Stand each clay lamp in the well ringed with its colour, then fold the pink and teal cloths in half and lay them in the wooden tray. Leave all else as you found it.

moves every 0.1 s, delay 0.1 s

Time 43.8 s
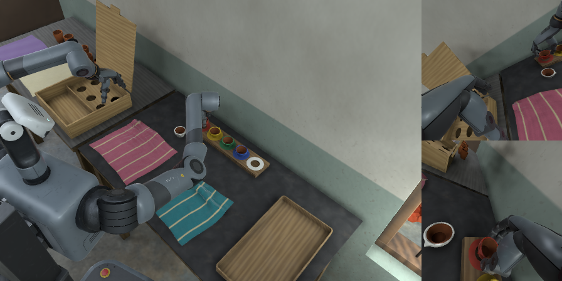C547 R491769536500600500485500599045t517517624i526579625m506578625r485572621e481723425 L398725531500600500455500411096t517513622i529394623m506393625r482393621e302682483

R500505500
R500504500
R500504500
R500505500
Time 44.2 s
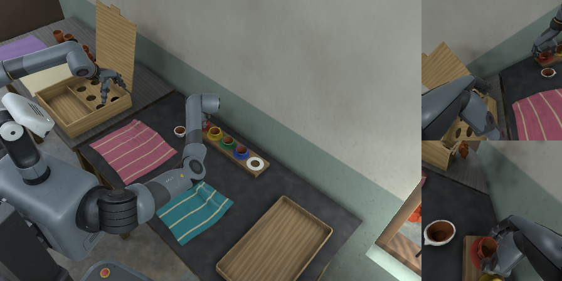C547 R491771536500600500485500599045t517517624i526579625m506578625r485572621e480724425 L398725531500600500455500411096t517513622i529394623m506393625r482393621e302682483

R500505500
R500505500
R500500500
hold
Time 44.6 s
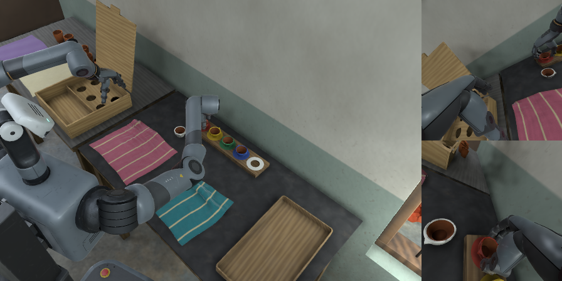C547 R491772536500600500485500599045t518517624i526579625m506577624r485572621e480725425 L398725531500600500455500411096t517513622i529394623m506393625r482393621e302682483

hold
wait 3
Rt500509499m500496500
R500500499t500504500i500498500m500498500
Rt500499500i500501500m500500499
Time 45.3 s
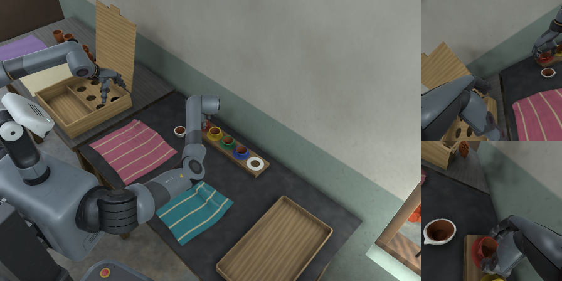C547 R491772536500600500485500599045t518516624i526579625m506578625r485572621e480725425 L398725531500600500455500411096t517513622i529394623m506393625r482393621e302682483

Ri500501500m500501500r500501500
Rt500498500i500502500m500502500r500502500
Rt500498500i500502500m500502500r500503500
Rt500496500i500504500m500504500r500505500
Rt500496500m500504500r499510500
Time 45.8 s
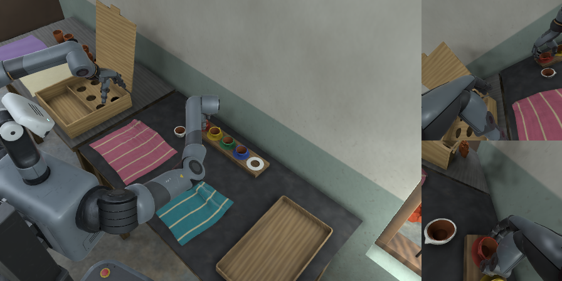C547 R491772536500600500485500599051t517514624i527581625m506580624r485575621e480725425 L398725531500600500455500411096t517513622i529394623m506393625r482393621e302682483

Ri500501500
hold
hold
R500496500t500494500i501506500m500506500r499506500
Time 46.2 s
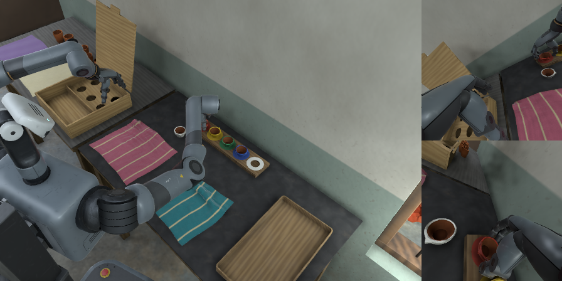C547 R491772536500600500485500599057t517510624i527583625m506584624r484584621e480725425 L398725531500600500455500411096t517513622i529394623m506393625r482393621e302682483

R500491500t500489500i501511500m500511500r499511500
R500484500500499500500
R498478499
R494476498500496500500
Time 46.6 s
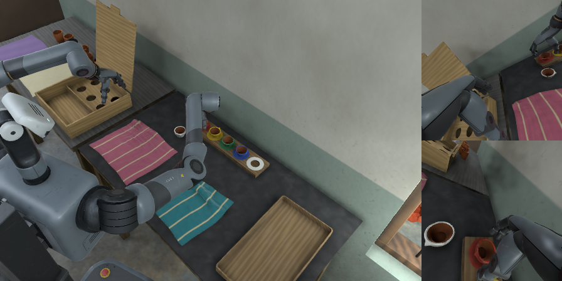C547 R491767536500600500485500599077t517501624i528594625m506594625r483594621e481724425 L399725531500600500455500411096t517513622i529394623m506393625r482393621e302682483

R490477496500493500500
R485483494500489500500
R480492492500486500500
R477498491500484501500
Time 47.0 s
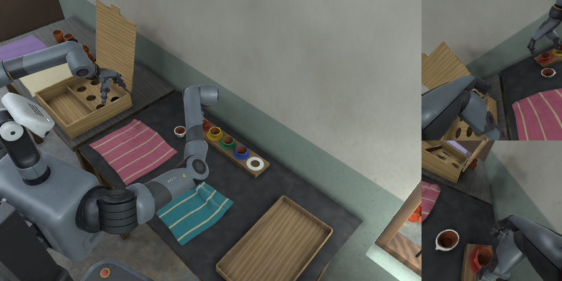C547 R486759534501600500472500596079t517499624i528594625m506594624r483595621e483722424 L398725531500600500455500411096t517513622i529394623m506393625r482393621e302682483

R476499490500482501500
R475499490500482500500
R475500490499482500500
R476502491499483501500
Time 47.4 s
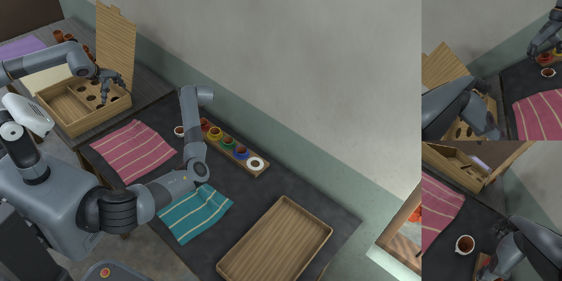C547 R475758530501600501448500585079t517499624i528594625m506594624r483595621e483723423 L399725531500600500455500411096t517513622i529394623m506393625r482393621e302682483

R479505493500486501500
R485509494500489500500
R490511495500493500500
R494511497500496500500
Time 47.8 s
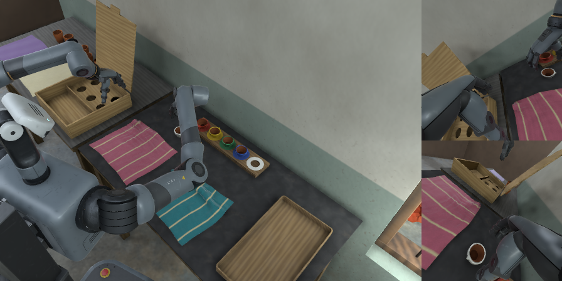C547 R467761527500600500432500573079t517499624i528594625m506594624r483595621e482725424 L398725531500600500455500411096t517513622i529394623m506393625r482393621e302682483

R498509499
R500505500
R500502500
hold
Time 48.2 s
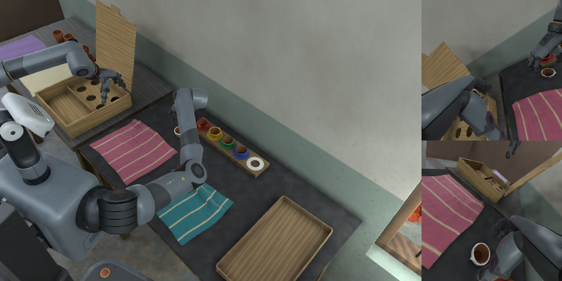C547 R466765527500600500430500571079t517499624i528594625m506594624r483595621e481726423 L398725531500600500455500411096t517513622i529394623m506393625r482393621e302682483

hold
R500505500t500501500m500499500
R500511500t500505500i500496500m500495500r500496500
R499517500
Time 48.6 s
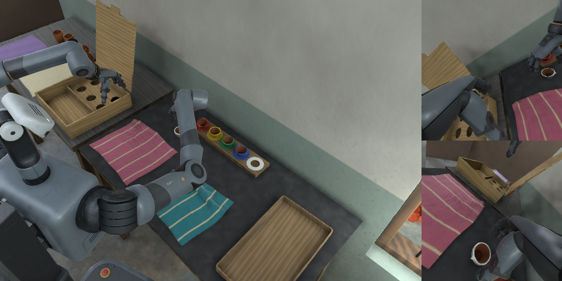C547 R466766527500600500430500571078t517500624i528594625m506594624r483595621e481726423 L398725531500600500455500411096t517513622i529394623m506393625r482393621e302682483

R500520501t500505500i500496500m500496500r500496500
R500519500t500502500i500499500m500499500r500497500
R499514500t500506500i500497500m500498500
R500507500t499500500i500501500m500499500
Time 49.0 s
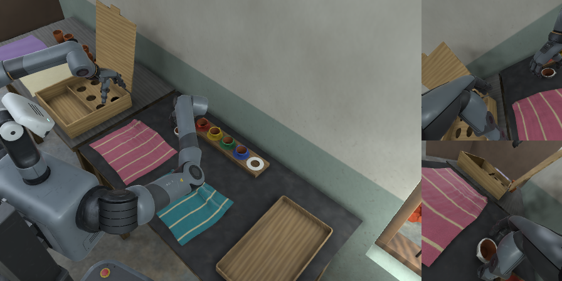C547 R466774527500600500430500571068t517505624i527590625m506589625r484590621e479729423 L398726531500600500455500411096t517513622i529394623m506393625r482393621e302682483

Rt500504500i500498500m500498500
Rt500498500i500499500m500499500
Rt500502500m500497500r500498500
R500500500t500507500i499494500m500492500r501492500
Rt500511500i499489500m500488500r501488500
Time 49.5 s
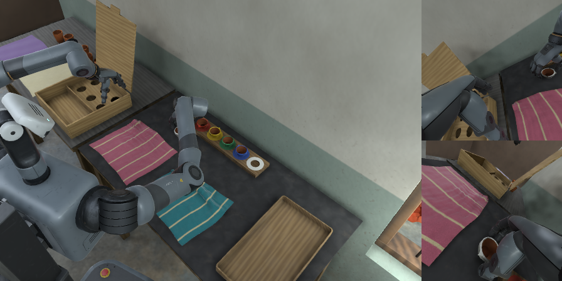C547 R466775527500600500430500571063t517508624i527588625m506586625r484588621e479729423 L398725531500600500455500411096t517513622i529394623m506393625r482393621e302682483

Rt500511500i499489500m500488500r501488500
Rt500510500i499489500m500493500r501489500
Rt500500499i500500499m500500499r500496500
Rt501504499i500499499m500500499
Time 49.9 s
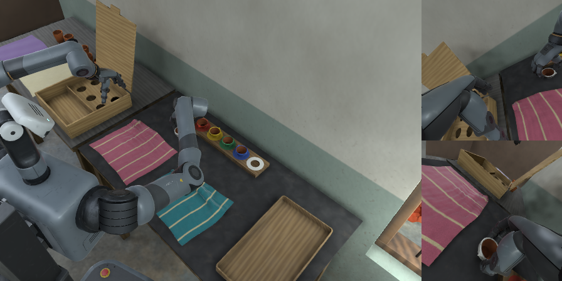C547 R466775527500600500430500571046t517515624i526578625m506577625r485573621e479729423 L398725531500600500455500411096t517513622i529394623m506393625r482393621e302682483

Rt501509498i500497499m500499499
Rm500498500
Rt500510499i500494500m500495500r500498500
Ri499493499
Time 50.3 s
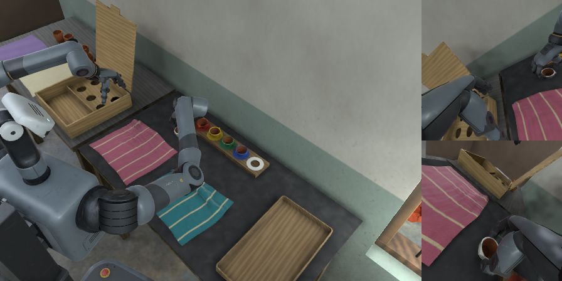C547 R466775527500600500430500571046t517516623i526579624m506578625r485574621e479729423 L398725531500600500455500411096t517513622i529394623m506393625r482393621e302682483

Rm500494499
Rt501510499
R500499500
R500494500
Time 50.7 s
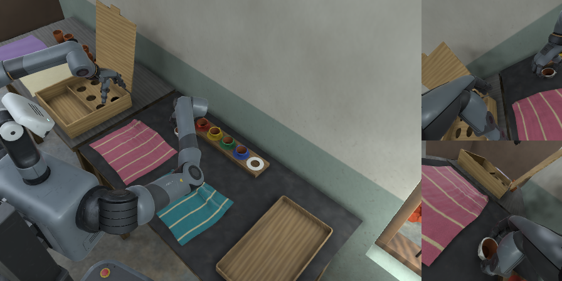C547 R466775527500600500430500571045t516516623i526578624m506577625r485572621e479729423 L398725531500600500455500411096t517513622i529394623m506393625r482393621e302682483

R500487499
R502479499
R506473497500501501500
R514473492500504501500
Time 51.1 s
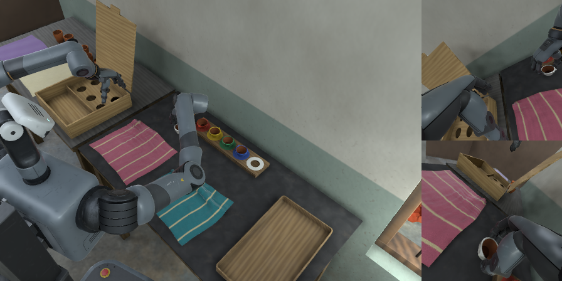C547 R466769527500600500430500571045t516516623i526578624m506577625r485572621e480728423 L398725531500600500455500411096t517513622i529394623m506393625r482393621e302682483

R523478486499507500500e519496485
R533487481499509500500e522499478
R541493477500511500500
R546498474500513500500
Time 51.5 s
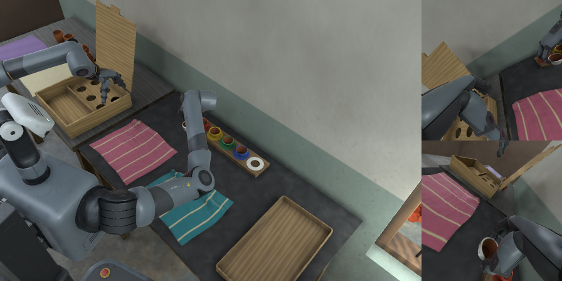C547 R478760520500600500439500579045t516516623i526578624m506577625r485572621e488726417 L398726531500600500455500411096t517513622i529394623m506393625r482393621e302682483

R548499473500513500500
R548500473499513500500
R548500473499514500500
R548499473500514500500
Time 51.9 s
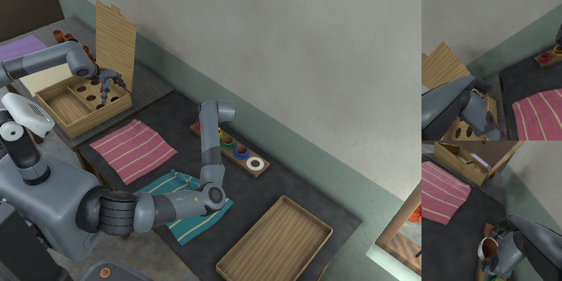C547 R499760508500600500456500590045t516516623i526578624m506577625r485572621e496729403 L399725531500600500455500411096t517513622i529394623m506393625r482393621e302682483

R548499473500513500500
R548500473500513500500
R548500473500513500500
R548499473499513500500
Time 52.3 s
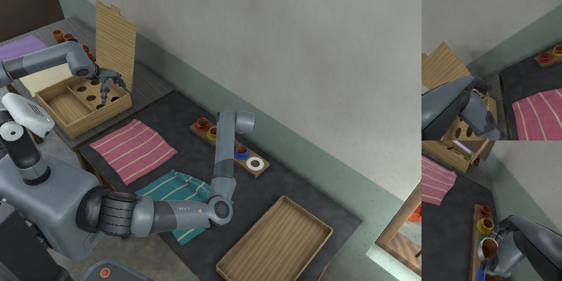C547 R520760496500600500476500597045t516516623i526578624m506577625r485572621e501729391 L399725531500600500455500411096t517513622i529394623m506393625r482393621e302682483

R547500474499513500500
R543503476500512500500
R536507479500510500500
R527511485500508499500
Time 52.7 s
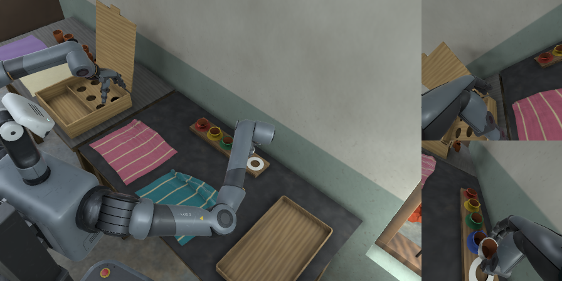C547 R540761484499600500494500600045t516516623i526578624m506577625r485572621e504727383 L399725531500600500455500411096t517513622i529394623m506393625r482393621e302682483

R518513490500505499500
R508513495
R502510499
R499505500
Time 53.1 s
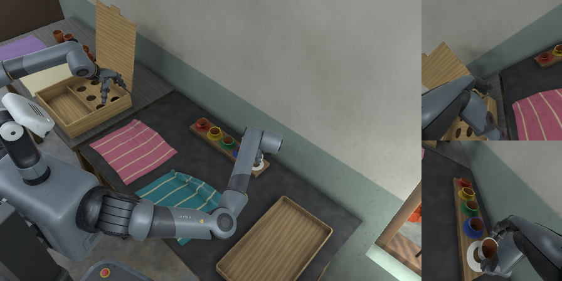C547 R547766481500600500500500600045t516516623i526578624m506577625r485572621e504728381 L399725531500600500455500411096t517513622i529394623m506393625r482393621e302682483

hold
R500500500500501500500
hold
hold
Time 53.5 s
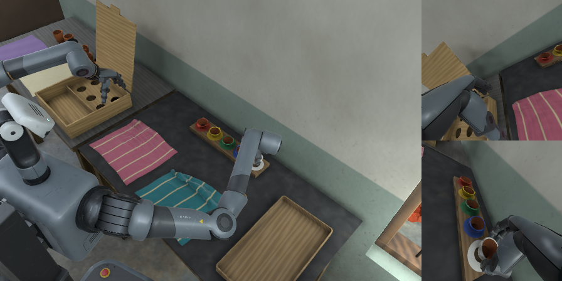C547 R547767481500600500501500600045t516516623i526578624m506577625r485572621e503729380 L398725531500600500455500411096t517513622i529394623m506393625r482393621e302682483

hold
R499502499t502511499i500495500e502497498
R499504499
R499505499
R499506500
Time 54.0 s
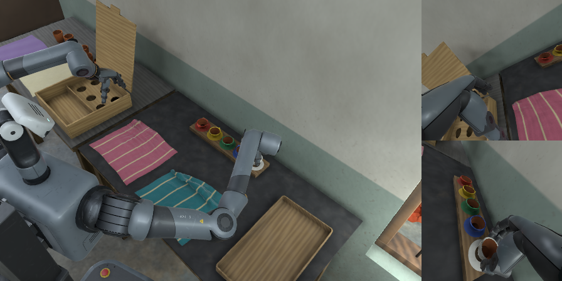C547 R547768480500600500501500600045t517516623i526578625m506577625r485572621e504728380 L399725531500600500455500411096t517513622i529394623m506393625r482393621e302682483

R499505500
R500505500
R500505499
R500505499
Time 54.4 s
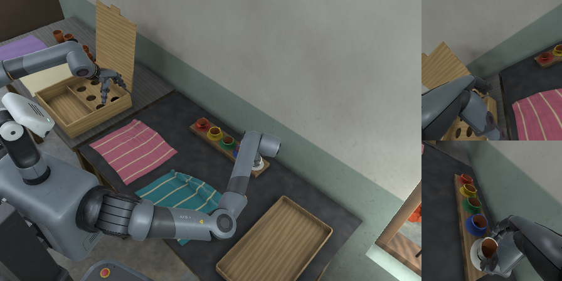C547 R546770480500600500501500600045t517516623i526578625m506577625r485572621e503729380 L399726531500600500455500411096t517513622i529394623m506393625r482393621e302682483

R500506500
R500506500
R500499500
hold
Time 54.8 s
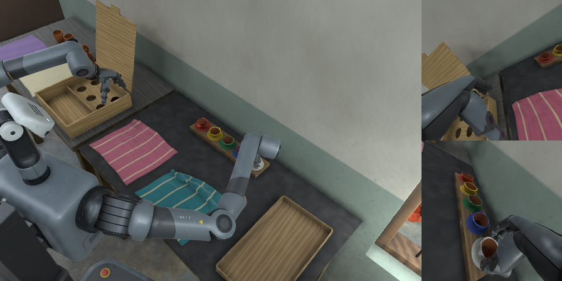C547 R546772480500600500501500600045t517516623i526578625m506577625r485572621e503730380 L398725531500600500455500411096t517513622i529394623m506393625r482393621e302682483

R500500500
hold
hold
hold
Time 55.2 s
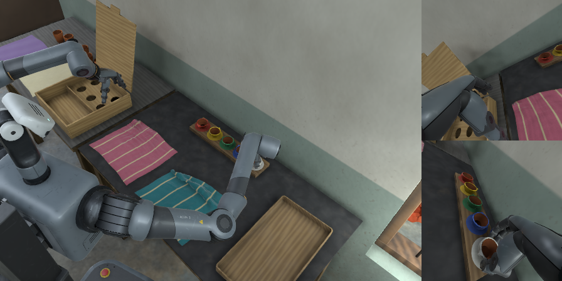C547 R546772480500600500501500600045t517516623i526578625m506577625r485572621e503729380 L399726531500600500455500411096t517513622i529394623m506393625r482393621e302682483

Rt500509499m500496499
Rt500504500i500498500m500498500
Rt500499500i500501500m500501500
Rm500501500r500501500
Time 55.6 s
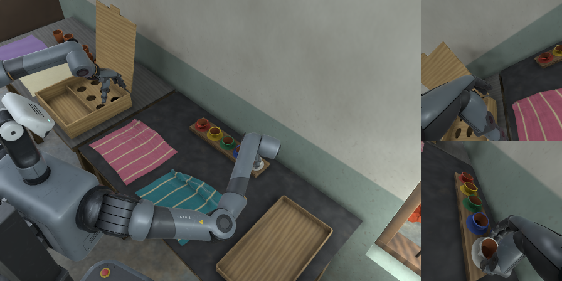C547 R546772480500600500501500600046t517516624i526578625m506577625r485572621e503729380 L399725531500600500455500411096t517513622i529394623m506393625r482393621e302682483

Rt500498500i500502500m500502500r500503500
Rt500498500i500502500m500502500r500504500
Rt500495500i500505500m500505500r499506500
Rt500496500i500503500m500505500r499510500
hold
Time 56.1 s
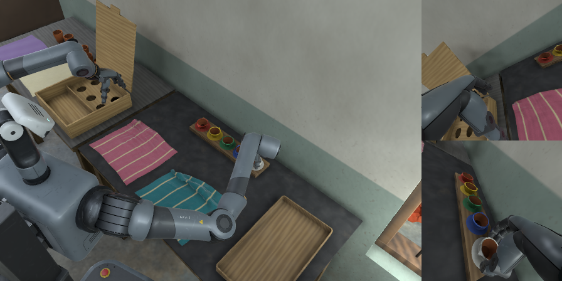C547 R546772480500600500501500600052t517512624i527582625m506580625r485576621e503729380 L399725531500600500455500411096t517513622i529394623m506393625r482393621e302682483

hold
Rt500499500i500501500
R500496500t500494500i501506500m500506500r499507500
R500490500t500489500i501511500m500511500r499511500
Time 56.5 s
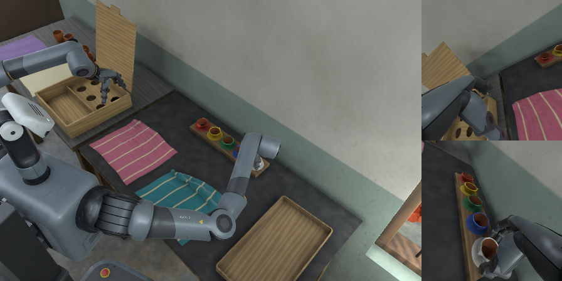C547 R546772480500600500501500600058t517510624i527583625m506584625r484584621e503729380 L399725531500600500455500411096t517513622i529394623m506393625r482393621e302682483

R498482499
R494477498499500499500
R485477497498500499500
R475481495497501498500
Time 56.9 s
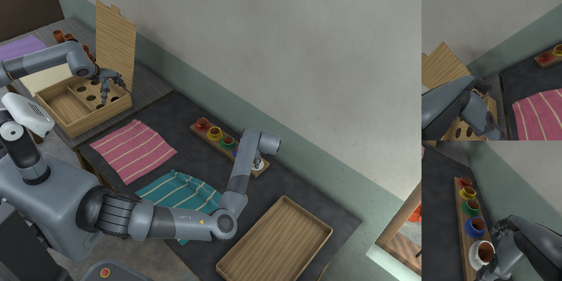C547 R545765480501600500501500600078t517499624i528594625m506594625r483594621e504727379 L399725531500600500455500411096t517513622i529394623m506393625r482393621e302682483

R463489492496501497500
R453497489495501497500
R448502488495502497500
R447504488494502497500
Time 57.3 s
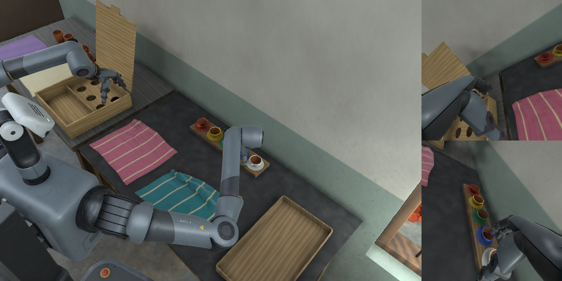C547 R530760477505600494503506600080t517499624i528594625m506595625r483595621e504727371 L399725531500600500455500411096t517513622i529394623m506393625r482393621e302682483

R446505488494501497500
R446505489494501496500
R445505488494502496500
R445504488494502497500
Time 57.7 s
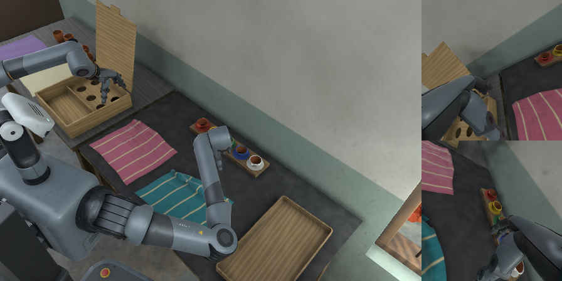C547 R507762471511598485507514599080t517499624i528594625m506595625r483595621e503730367 L399725531500600500455500411096t517513622i529394623m506393625r482393621e302682483

R446505488494501497500
R447505489494500497500
R452504490494501497500
R459503491495501497500
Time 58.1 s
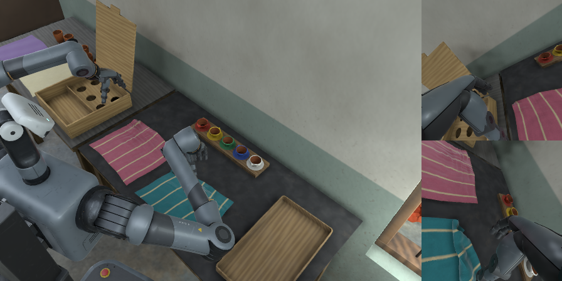C547 R483764466516596477510522597080t517499624i528594625m506595625r483595621e502733370 L398725531500600500455500411096t517513622i529394623m506393625r482393621e302682483

R469502493496500498500
R480502495
R490501498499500500500
hold
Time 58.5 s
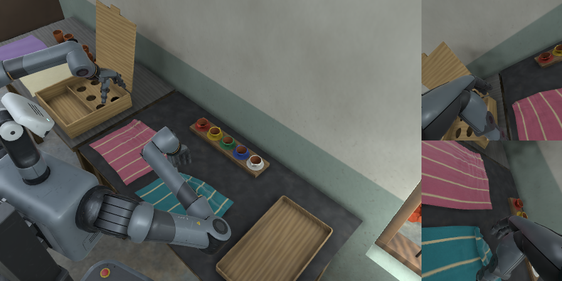C547 R469765463519594471512527596080t517499624i528594625m506595625r483595621e499737377 L398725531500600500455500411096t517513622i529394623m506393625r482393621e302682483

R500500500
hold
hold
R501504499
R501510497
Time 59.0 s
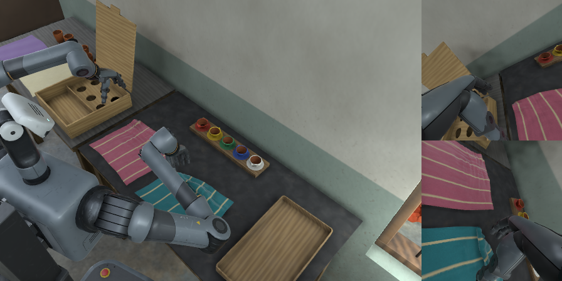C547 R468765463519594471512527595080t517499624i528594625m506595625r483595621e499737377 L398725531500600500455500411096t517513622i529394623m506393625r482393621e302682483

R502516495
R503519494
R503518495
R502514495
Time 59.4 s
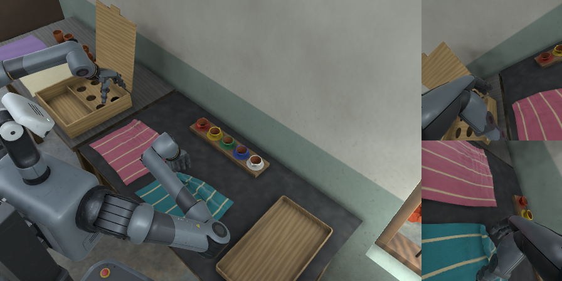C547 R469771461519594471512528595080t517499624i528594625m506595625r483595621e499738373 L398725531500600500455500411096t517513622i529394623m506393625r482393621e302682483

R501509497
hold
hold
hold
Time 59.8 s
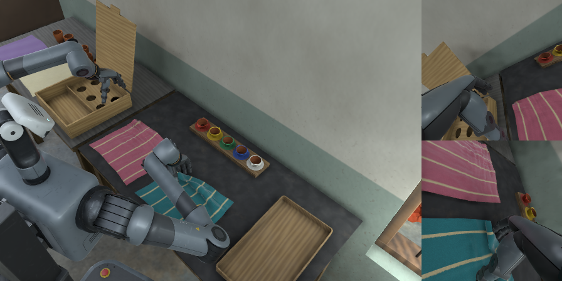C547 R470776460519594471512527595080t517499624i528594625m506595625r483595621e498739371 L398725531500600500455500411096t517513622i529394623m506393625r482393621e302682483

hold
R500500499
R500501499
R500502499
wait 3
R501501500
hold
hold
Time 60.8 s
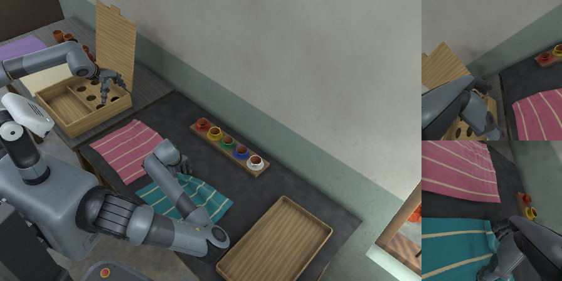C547 R470776460519594471511527596079t517499624i528594625m506595625r483595621e498739370 L398725531500600500455500411096t517513622i529394623m506393625r482393621e302682483

R500502499
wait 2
R500502500
R500502502
R499502504
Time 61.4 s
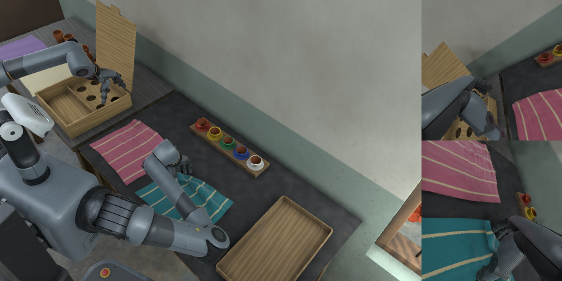C547 R470776460519594471512527596079t517499624i528594625m506595625r483595621e498739370 L398725531500600500455500411096t517513622i529394623m506393625r482393621e302682483

R498502507
R498503509
R500503510i501505499
R502503510i501508499
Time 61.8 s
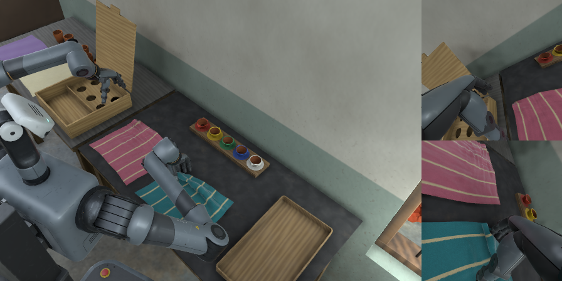C547 R469776462519594471512527596076t517499624i527588625m506595625r483595621e498739373 L399725531500600500455500411096t517513622i529394623m506393625r482393621e302682483

R505503512i501510499
R507504512i501512499
R509504512i501513498
R509504513i501514498
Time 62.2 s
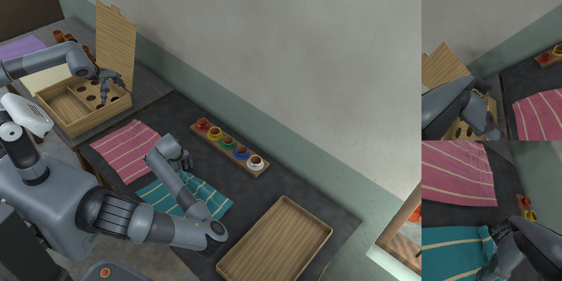C547 R471776467519594471511527596076t517499624i527588625m506595625r483595621e497739376 L398725531500600500455500411096t517513622i529394623m506393625r482393621e302682483

R509504514i501515497
R509504513
R509504513i501514497
R508504512i501513498
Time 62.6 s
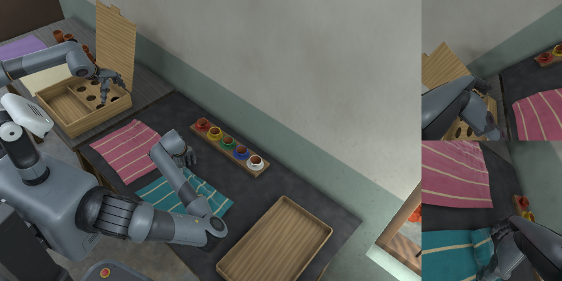C547 R474776472519594472511527596079t517499624i528593625m506595625r483595621e497739380 L398725531500600500455500411096t517513622i529394623m506393625r482393621e302682483

R507504510i501512498
R505504507i501512498
hold
hold
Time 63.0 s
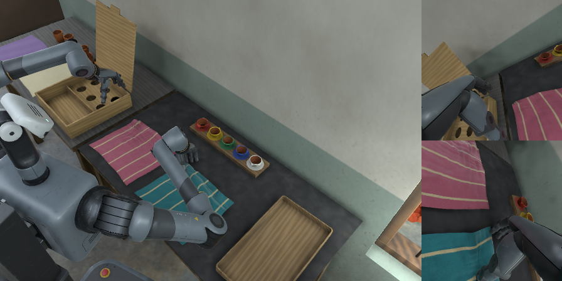C547 R476776475519594472511526596080t517499624i528596625m506595625r483595621e497739383 L398725531500600500455500411096t517513622i529394623m506393625r482393621e302682483

Ri501510498
Ri501509498
R502501502
R502496502 Lt500499501i500501501m500502500r500502500
R500489503499501500500i501505499 Lt500493502i499507501m500507500r501507500
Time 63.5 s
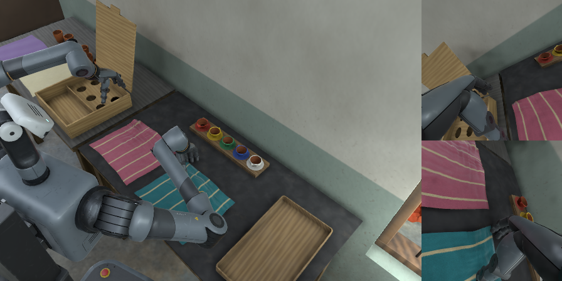C547 R476776476519594471511527596083t517499624i529601624m506595625r483595621e497739383 L398725531500600500455500411096t517513622i529394624m506393625r482393621e302682483

R497482504500502500500t500501500i500497501 Lt500489501i499511501m500512500r501512500
R495479507502505501500t500503501i499493502r500496500 Lt500486501i499514501m500512500r501512500
R493481511503508502500t500508501i499490502m500498500 Lt500488500i499512500m500512500r501512500
R490486517505511502500t500503500i499494501m500497500r500498500 Lt500488500i499511500m500512500r501512500
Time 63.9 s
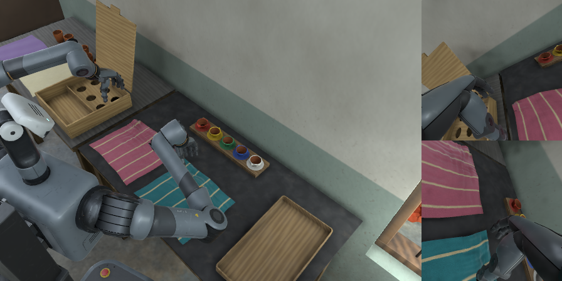C547 R475768478516595472516525595080t517500624i528599624m506595625r483593621e497738386 L398725531500600500455500411076t517499624i528408625m506406625r483406621e302682483

R487492521506513502500t500501499i500495500m500495500r500498500 Lt500487500i499511500m500512500r501512500
R485495523507515502500t500501499i500496500m500495500r500497500 Lt500496500i500501500m500501500r501506500
R484497524508516502500t500503500i500496500m500495500r500496500 Lt501485499i499507500m500503500r500505500
R483498524508515502500t500504500i500496500m500496500r500496500 Lt500499500i500503500m500504500
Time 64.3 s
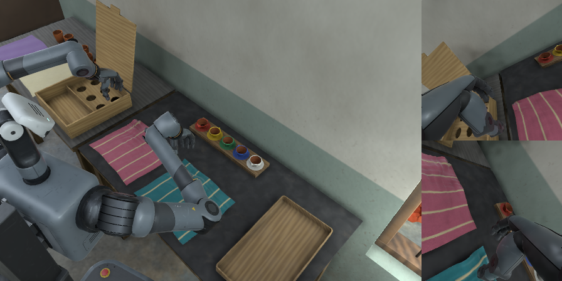C547 R469765488507597479535518592070t517504623i528592625m506589625r484589621e493739394 L398725531500600500455500411055t517488624i527417625m506416625r484418621e302682483

R483498523508515502500t500505500i500496500m500495500r500496500 Lt500499500r500503500
R484498523508515501500t500504500i500496500m500495500r500496500 Lt500497500i500503500m500502500
R484498523508514501500t500504500i500496500m500495500r500495500 Lt500501500i500501500m500502500
R485498521508513500500t500504500i500496500m500496500r500495500
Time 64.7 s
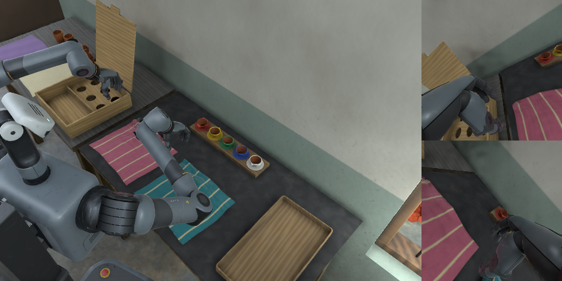C547 R462764499501599489555508583060t517509624i527587625m506583625r484584621e486742404 L399725531500600500455500411045t517483624i526422625m506420625r485421621e302682483

R488498517506511500500t500504500i500496500m500496500r500495500 Li500499500m500501500
R491499512505508500500t500504500i500496500e492498511
R494499507503505500500i500495500
R498500503t500501500i500499500
